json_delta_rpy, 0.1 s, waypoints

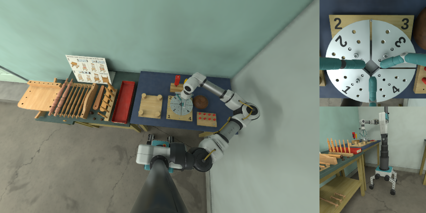R 470 -160 955, 0 0 -100, -49 -87 0, 31, tips 0 -22 167, 19 11 168, -19 11 168. Base. Camera 66 0 1851, 36 4 -93, 11 -99 0

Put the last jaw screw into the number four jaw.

{"arm": {"position": {"x": -33.4, "y": -69.1, "z": -9.0}, "rotation": {"roll": 0.0, "pitch": 0.5, "yaw": 0.0}, "grip": 0.17, "thumb": {"thumb_x": 0.0, "thumb_y": 1.6, "thumb_z": 0.2}, "index": {"index_x": 0.1, "index_y": 0.1, "index_z": -0.1}, "middle": {"middle_x": 0.1, "middle_y": 0.1, "middle_z": -0.1}}, "base": {"forward": 0.1, "left": -0.1, "turn_left": 0.0}}
